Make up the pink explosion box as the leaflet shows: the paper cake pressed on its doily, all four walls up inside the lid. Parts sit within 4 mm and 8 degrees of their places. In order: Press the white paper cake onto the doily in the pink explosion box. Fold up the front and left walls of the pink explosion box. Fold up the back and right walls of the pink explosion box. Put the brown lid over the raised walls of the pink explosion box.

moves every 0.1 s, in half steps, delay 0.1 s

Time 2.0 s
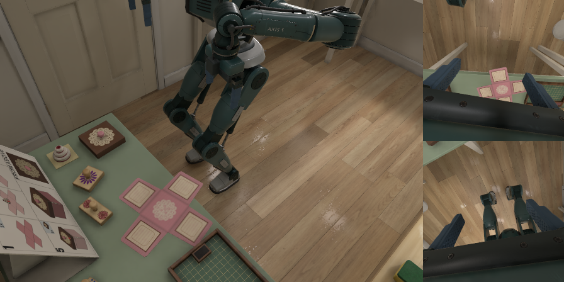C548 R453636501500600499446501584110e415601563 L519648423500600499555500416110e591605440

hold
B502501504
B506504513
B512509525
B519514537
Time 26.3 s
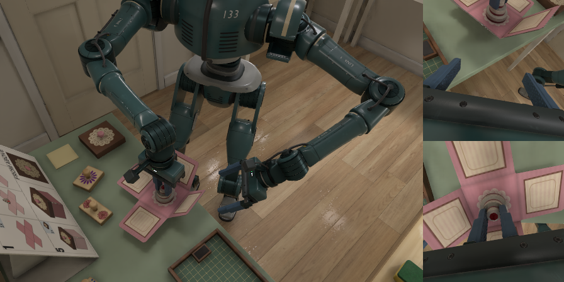C548 R482689372500600500416500554022e436628431 L522694373423564503503499600110e622636412

R503496510502530499500
R501500502500560500500 L500500500
R500502500498582501500
R500500500498598501500
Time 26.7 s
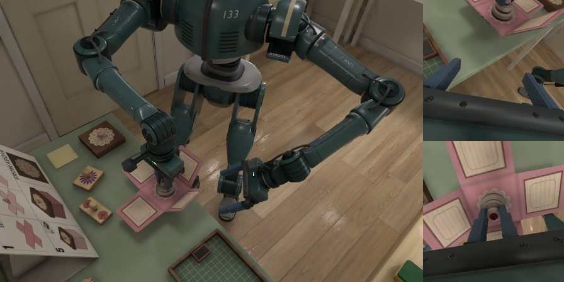C548 R483688375500600500431500572022e434628432 L522694373423564504504499600110e622636413

R500500500500606500500
R500500500500608500500
R500500500498608501500
R500500500498608501500e498494501
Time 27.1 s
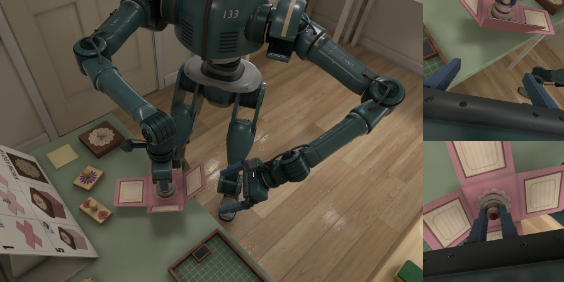C548 R483688375500600500501500600022e434628432 L522694373423564503504499600110e622636413

R500500500500608500500
R500500500500606500500
R500500500500608500500
R500500500498608501500
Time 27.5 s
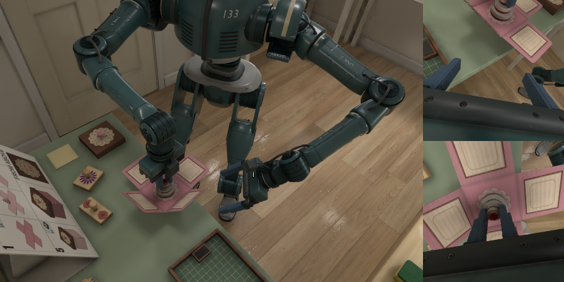C548 R483688375500600500573500568022e434627432 L522694373423564503504499600110e622636413

R500500500498608501500
R500500500500608500500
R500500500500608500500
R500500500501604502500
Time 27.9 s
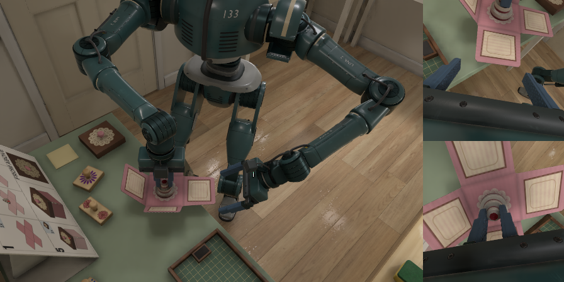C548 R483688375500600500600500492022e433628432 L522694373423564503504499600110e622636413

R500500500501592502500
R500502500500572500500
R498506501499540496500
R496512499499514490500
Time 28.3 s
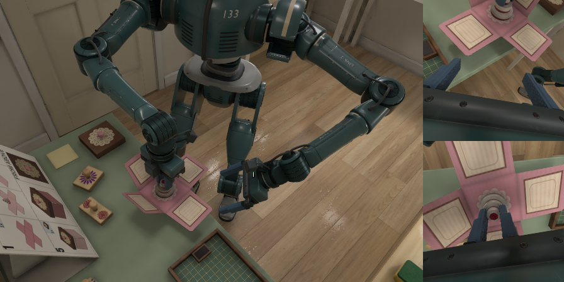C548 R483688375500600500573500431022e434628432 L522694373423564503504499600110e622636413

R494520500499502482500
R492528500498500473500
R490532501499500469500
R492532500500500471500
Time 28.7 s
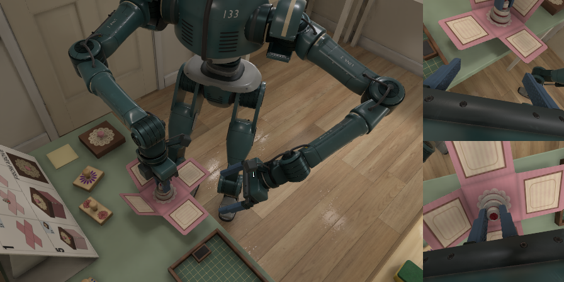C548 R481692375513599499567491427022e428633435 L522694373423564503504499600110e622636413

R494524502500500479500
R496516501500500487500
R498506501500500494500
hold
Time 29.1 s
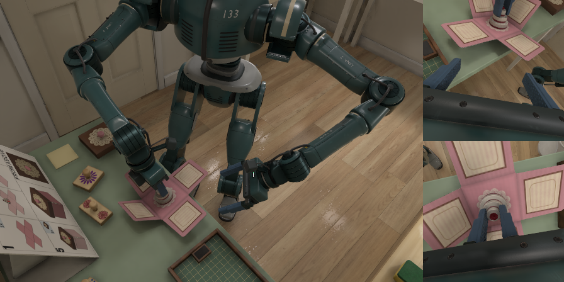C548 R480697375529596499565480427022e423639439 L522694373423564503504499600110e622636413

hold
hold
L492506500
L484512503
L472522504500498500500
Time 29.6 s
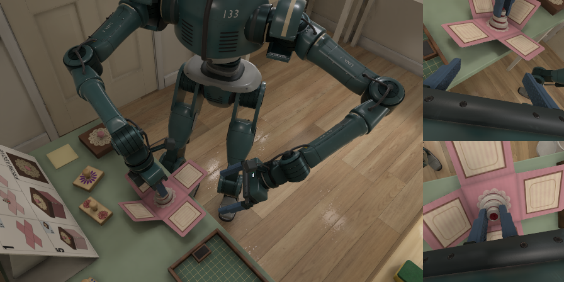C548 R480698375530595499565479427022e423639439 L522695373423564503504499600110e621636412

L463530503500496500500
L461532503
R500502500 L465528502
R502506499499500504500 L473522502
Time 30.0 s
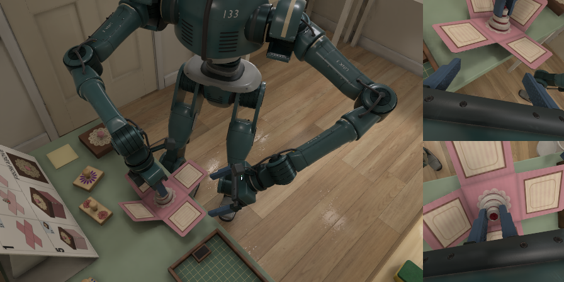C548 R480698375530595499565479427022e423639439 L514701374423564502502499600110e616639409

R504512499500500513500 L482516501
R508516500500500521500 L490508501
R512520498502500529500
R510520499501500531500
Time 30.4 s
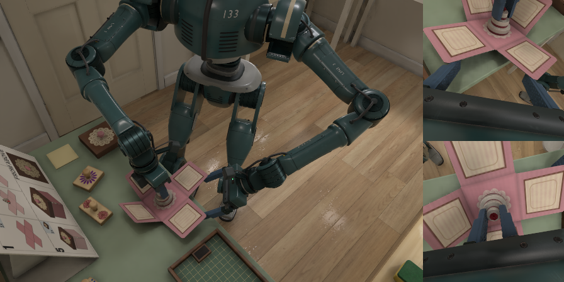C548 R481700375521598499566485427022e426638437 L510704374423564502502499600110e613641406

R508516500500500527500 L498498501500498500482
R504516501501500516500 L492496500
R502514499500500506500 L484492501499500502470
L476488503500500506500
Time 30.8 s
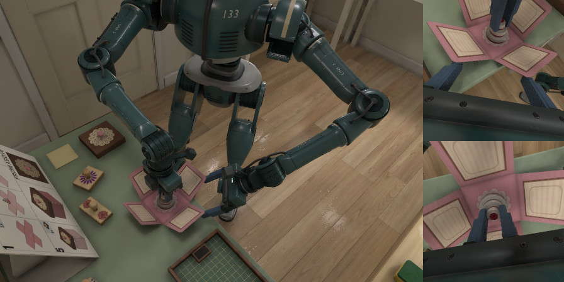C548 R483704375502600500568498427022e435637433 L509704374423564501501499600099e612641406

R500508500 L473484506501500510474
L472482504502500512500
L470484505500500513476
L467486508499500511500
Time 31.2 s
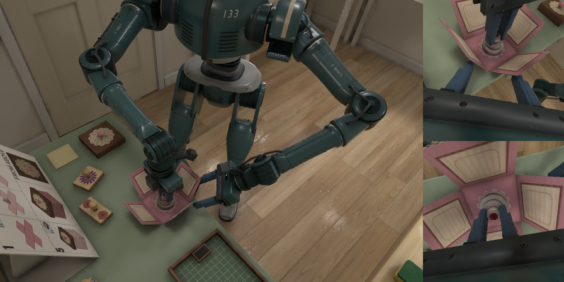C548 R483704375502600500568499427022e435637433 L504701375419559502502499600065e611643405

L468488512501500510490
L477494515500500506496
L486498517
L493500512501500502500
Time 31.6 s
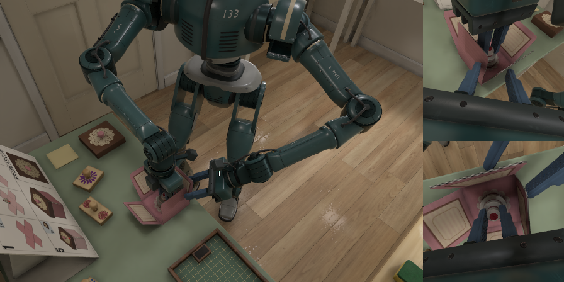C548 R483704375502600500568499427022e435637433 L497698378415553501502500600045e609645405

hold
hold
hold
L504500493
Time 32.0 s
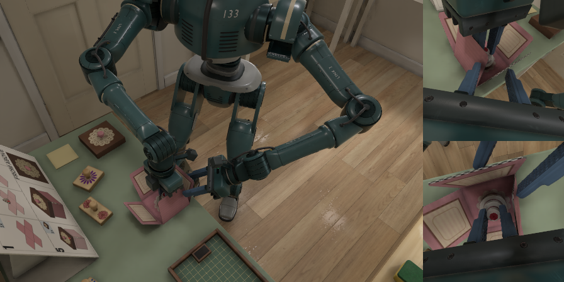C548 R483704375502600500568499427022e435637433 L497698379415552501502500600045e609645405

L509500487
L515502481
L520502475
L518502478
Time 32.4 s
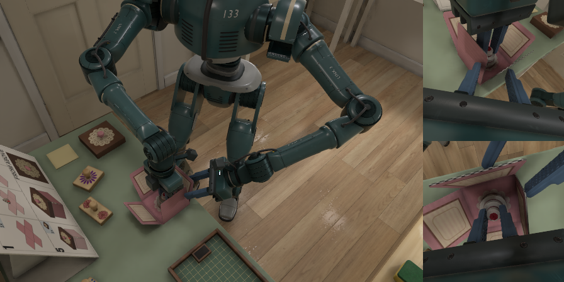C548 R483704375502600500568499427022e435637433 L498698377415552501502500600045e609645406

L512500484
L498500488
L490500486
L480500481
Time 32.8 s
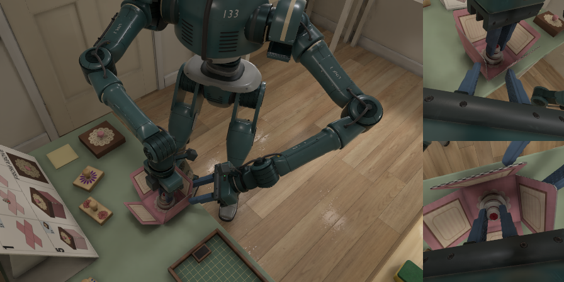C548 R483704375502600500568499427022e435637433 L501698373415552501502500600045e610646406

L474502476
L475502478
L483500484
hold
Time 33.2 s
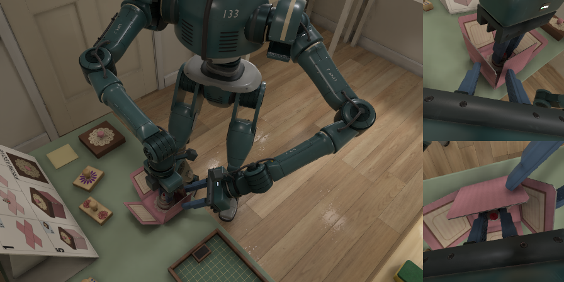C548 R483704375502600500568499427022e435637433 L496699369415552502502500600045e605648404

L497500497
hold
L500500500500500500505
L508500506499500498500
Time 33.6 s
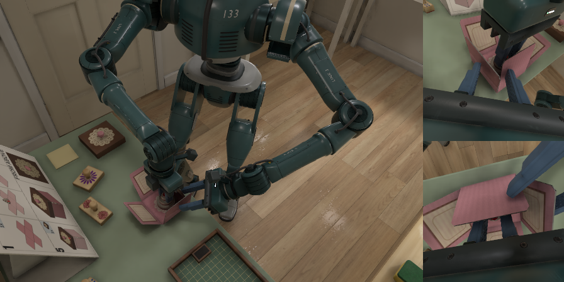C548 R483704375502600500568499427022e435637433 L495698368415552502502500600045e604648403

L516500512
L525498522501500498500
L531500526501500496522
L533502519500500492500
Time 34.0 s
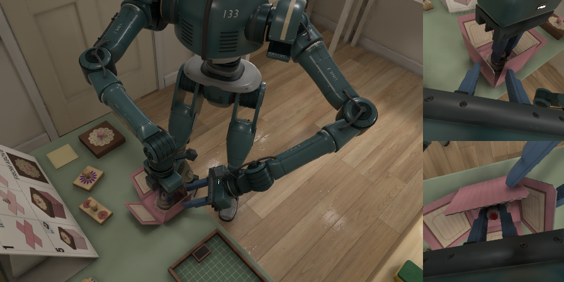C548 R483704375502600500568499427022e435637433 L498698371416554501502500600046e607646404

L534506511500500487538e520468502
L535510504500500487500
L532512501500502487537
L527512500501502489500
